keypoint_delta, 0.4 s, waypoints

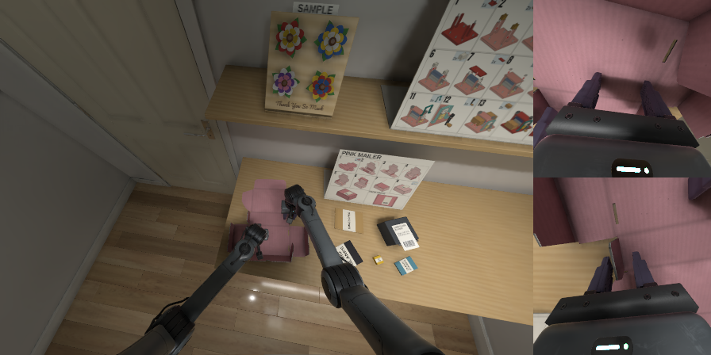R 117 913 237, 0 98 -21, -100 0 3, 37. L -41 929 152, 1 98 17, -100 0 4, 70. Base. Head 0 63. Camera 946, 0 89 45, 100 0 0

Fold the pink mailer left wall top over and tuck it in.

R501500499494499500506499500 L499512498505500500496500502 B500500500
